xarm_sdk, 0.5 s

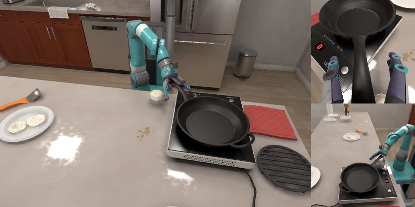R 390 263 106, 58 50 -64, 65 -76 0, 106, tips 0 -63 123, 10 62 123, -10 61 123. Camera 1075 299 605, -76 -15 -63, -19 98 -1
arm.set_servo_cartesian([389.8, 263.5, 106.2, 179.9, -50.2, 40.7])
arm.set_gripper_position(850)
arm.move_thumb(0.0, -63.3, 122.7)
arm.move_index(9.7, 61.7, 123.3)
arm.move_middle(-9.7, 61.4, 123.5)

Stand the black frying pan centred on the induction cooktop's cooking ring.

arm.set_servo_cartesian([372.0, 248.0, 151.7, 180.0, -44.8, 40.6])
arm.move_thumb(0.0, -63.9, 122.6)
arm.move_index(9.7, 62.7, 123.3)
arm.move_middle(-9.7, 63.2, 123.1)
